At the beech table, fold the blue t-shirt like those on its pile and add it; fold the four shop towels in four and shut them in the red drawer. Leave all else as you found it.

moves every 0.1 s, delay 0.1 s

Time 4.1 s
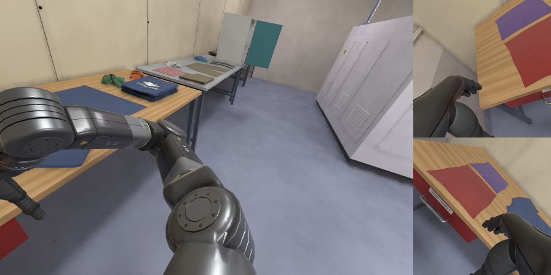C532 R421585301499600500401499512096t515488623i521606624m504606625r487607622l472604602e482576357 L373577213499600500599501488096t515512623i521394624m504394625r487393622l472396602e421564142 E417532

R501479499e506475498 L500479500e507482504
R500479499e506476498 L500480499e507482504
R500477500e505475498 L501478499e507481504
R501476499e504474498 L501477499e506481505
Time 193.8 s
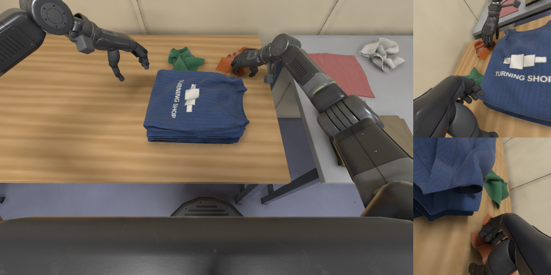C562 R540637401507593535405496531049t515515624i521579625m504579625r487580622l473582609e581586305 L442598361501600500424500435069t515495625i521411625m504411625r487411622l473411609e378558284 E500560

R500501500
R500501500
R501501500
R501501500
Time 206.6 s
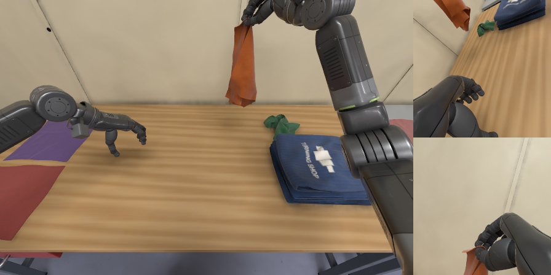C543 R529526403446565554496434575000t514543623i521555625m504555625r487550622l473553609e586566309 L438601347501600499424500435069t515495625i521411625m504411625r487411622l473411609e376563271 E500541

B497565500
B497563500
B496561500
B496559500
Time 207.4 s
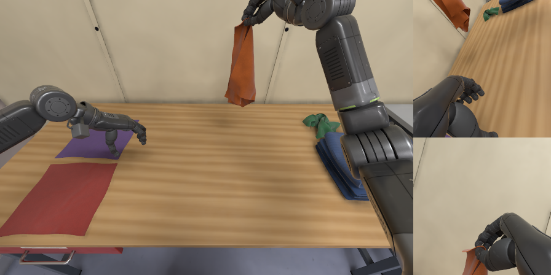C543 R529526403446565554496434575000t514543623i521555625m504555625r487550622l473553609e586566309 L439601347501600499424500435069t515495625i521411625m504411625r487411622l473411609e376563271 E500541

B497545500
B498541500
B498537500
B498534499
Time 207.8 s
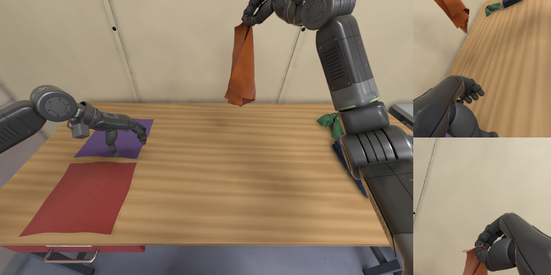C543 R529526403446565554496434575000t514543623i521555625m504555625r487550622l473553609e586566309 L439601347501600500424500435069t515495625i521411625m504411625r487411622l473411609e375563271 E500541

B498529500
B499526500
B499520500
B499517500
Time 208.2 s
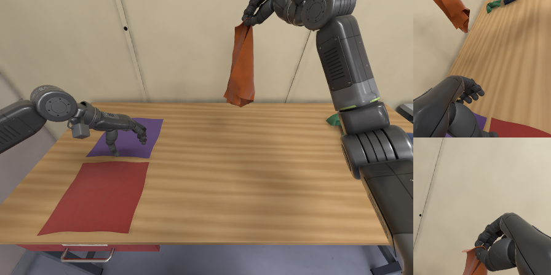C543 R529526403446565554496434575000t514543623i521555625m504555625r487550622l473553609e585566309 L439601347501600500424500435069t515495625i521411625m504411625r487411622l473411609e374563271 E500541

B499512500
B500507500
hold
hold
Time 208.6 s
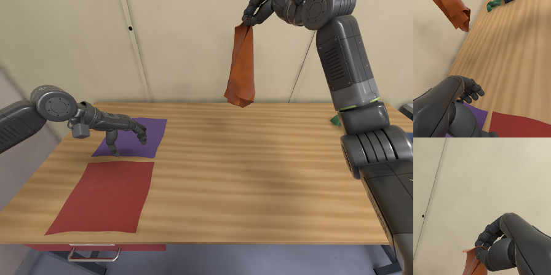C543 R529526403446565554496434575000t514543623i521555625m504555625r487550622l473553609e584566309 L439601347501600500424500435069t515495625i521411625m504411625r487411622l473411609e374563271 E500541

hold
hold
hold
R500499498 L500499499
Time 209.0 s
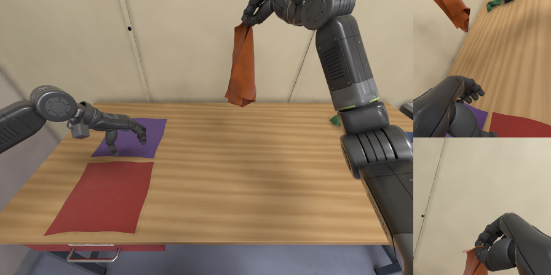C543 R529527403446565554496434575000t514543623i521555625m504555625r487550622l473553609e583566309 L438601347501600499424500435069t515495625i521411625m504411625r487411622l473411609e372563271 E500541

hold
R502501496 L503499498
R500502490499500501500 L504499497
R498506480497500501500 L506499494
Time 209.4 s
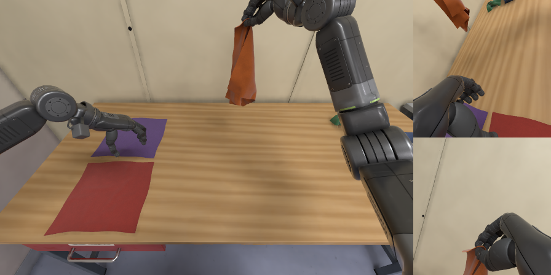C543 R529527402446565554496434575000t514543623i521555625m504555625r487550622l473553609e583566308 L439601346501600499424500435069t515495625i521411625m504411625r487411622l473411609e373563271 E500541

R495510470495499502500 L509498491
R494513462494499502500t501505498i500496498m500499499 L511498490
R493515457493499502500t502507498i500494498m500498499 L513498489
R493516455493499502500t502509497 L514499489
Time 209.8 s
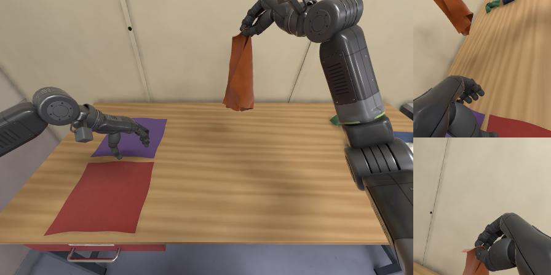C543 R526532390444567549497439579000t515543622i521555625m504554625r487550622l473553609e587572306 L442601344501600499424500435069t515495625i521411625m504411625r487411622l473411609e372563271 E500541

R492517455493499502500t502510496i499492497m500497498 L514499488
R492517455493499503500t502512495i499491497l500499500 L513499488
R491517454492498503500t502514494i499490496m500496498 L513499488
R492516456493498502500 L513499489501500501500
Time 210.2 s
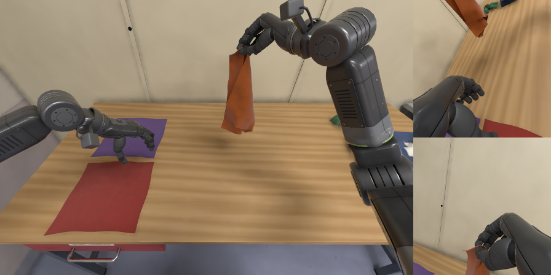C543 R523539372441569543498446584000t515544622i521555625m504554624r487550622l473552609e592579302 L447601339501600500424500435069t515495625i521411625m504411625r487411622l473411609e373563271 E500541

R493514459493499502500 L512499490
R495511468494499501500 L510499492
R497507479496499501500 L507499494
R498503489
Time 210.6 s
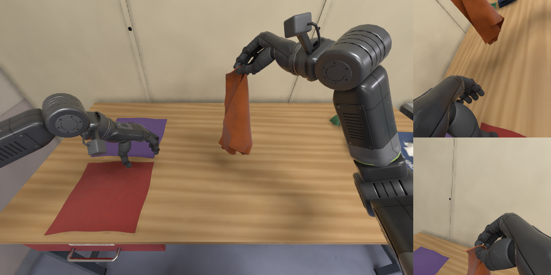C543 R520544358439571536499454589000t515544622i521555625m504553624r487550622l473552609e594584298 L451601336500600500424500435069t515495625i521411625m504411625r487411622l473411609e373563272 E500541

R499501495t502508498i499494498m500499500
Rt501503499i500496499
Rt501504499
Ri500494498r500499500
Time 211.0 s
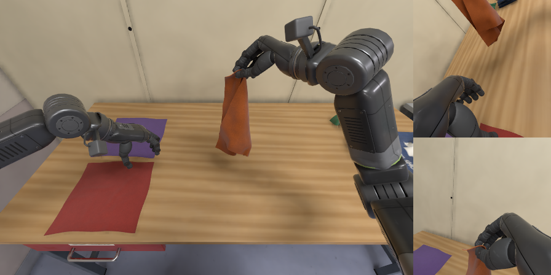C543 R519545356438571535498454589000t515544623i521556626m504554625r487550622l473552609e595585298 L452601336500600500424500435069t515495625i521411625m504411625r487411622l473411609e373563272 E500541

hold
Rl500499500
hold
hold
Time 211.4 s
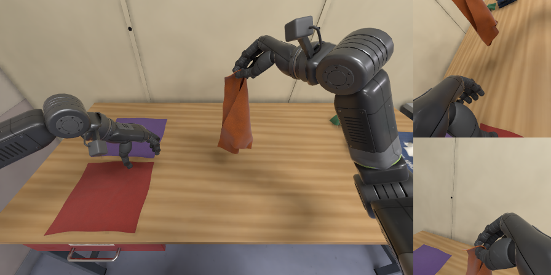C543 R519545356438571535498454589000t515543623i521555626m504554625r487549622l473551609e595585298 L452601336500600500424500435069t515495625i521411625m504411625r487411622l473411609e373563272 E500541

hold
hold
hold
hold
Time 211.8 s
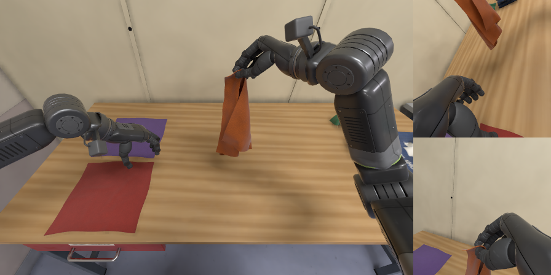C543 R520545356438571535498454589000t515543623i521555626m504554625r487549622l473551609e595585298 L452601336500600500424500435069t515495625i521411625m504411625r487411622l473411609e373563272 E500541

hold
hold
hold
hold
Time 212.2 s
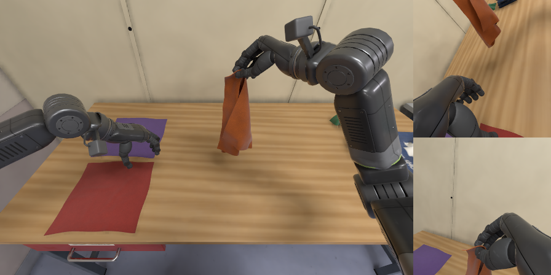C543 R519545356438571535498454589000t515543623i521555626m504554625r487549622l473551609e595585298 L452601336500600500424500435069t515495625i521411625m504411625r487411622l473411609e373563272 E500541

hold
hold
hold
hold
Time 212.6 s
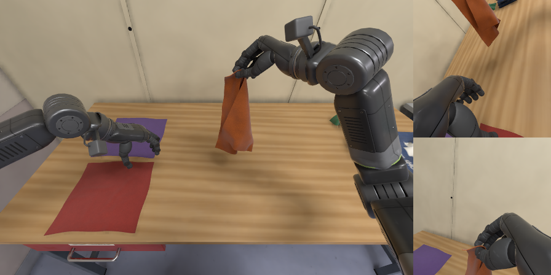C543 R519545356438571535498454589000t515543623i521555626m504554625r487549622l473551609e595585298 L452601336500600500424500435069t515495625i521411625m504411625r487411622l473411609e373563272 E500541

hold
hold
hold
hold
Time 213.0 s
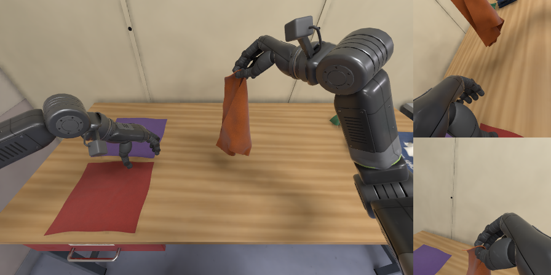C543 R519545356438571535498454589000t515543623i521555626m504554625r487549622l473551609e595585298 L452601336500600500424500435069t515495625i521411625m504411625r487411622l473411609e373563272 E500541

hold
hold
hold
hold
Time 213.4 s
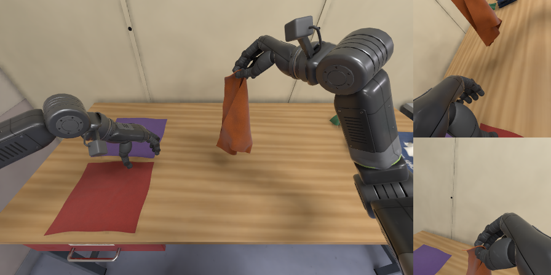C543 R519545356438571535498454589000t515543623i521555626m504554625r487549622l473551609e595585298 L452601336500600500424500435069t515495625i521411625m504411625r487411622l473411609e373563272 E500541

hold
hold
hold
hold
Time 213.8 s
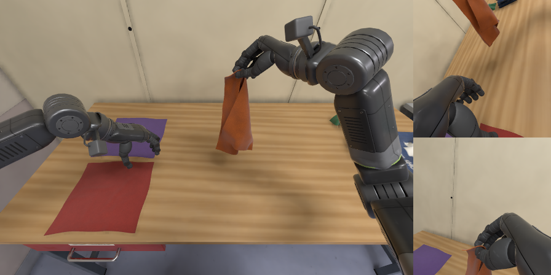C543 R519545356438571535498454589000t515543623i521555626m504554625r487549622l473551609e595585298 L452601336500600500424500435069t515495625i521411625m504411625r487411622l473411609e373563272 E500541

hold
hold
hold
hold
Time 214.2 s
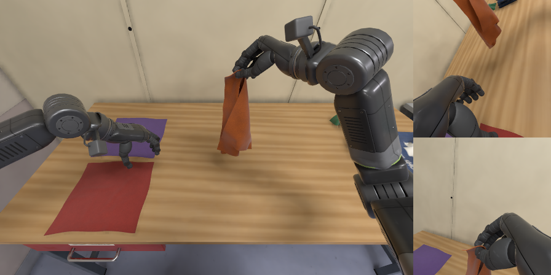C543 R519545356438571535498454589000t515543623i521555626m504554625r487549622l473551609e595585298 L452601336500600500424500435069t515495625i521411625m504411625r487411622l473411609e373563272 E500541

hold
hold
hold
hold
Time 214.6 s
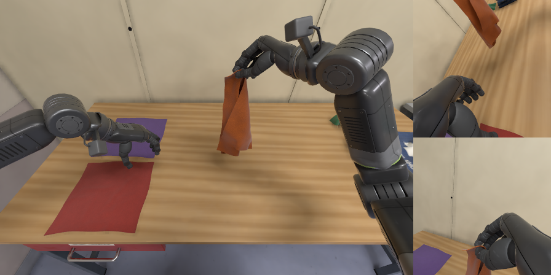C543 R519545356438571535498454589000t515543623i521555626m504554625r487549622l473551609e595585298 L452601336500600500424500435069t515495625i521411625m504411625r487411622l473411609e373563272 E500541

hold
hold
hold
hold
